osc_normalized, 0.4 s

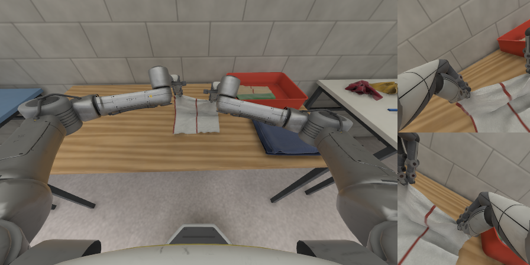R 772 -73 124, 25 14 -96, 97 0 25, 0, tips 17 43 134, 26 53 135, 6 53 135, -11 51 131. L 788 107 152, 26 -14 -96, -97 0 -26, 0, tips 17 -42 135, 25 -52 135, 9 -53 135, -11 -51 132. Base. Head 0 49. Camera 135 0 567, 66 0 -75, 0 -100 0

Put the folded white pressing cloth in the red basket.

[0.128, -0.002, -0.140, -0.002, 0.008, 0.001, 1.00, 0.000, 0.000, 0.000, 0.000, 0.000, 0.000, 0.000, 0.000, 0.000, 0.000, 0.000, 0.000, 0.137, -0.001, -0.148, 0.000, 0.009, -0.003, 1.00, 0.000, 0.000, 0.000, 0.000, 0.000, 0.000, 0.000, 0.000, 0.000, 0.000, 0.000, 0.000, 0.000, 0.000, 0.000, 0.000, 0.000]
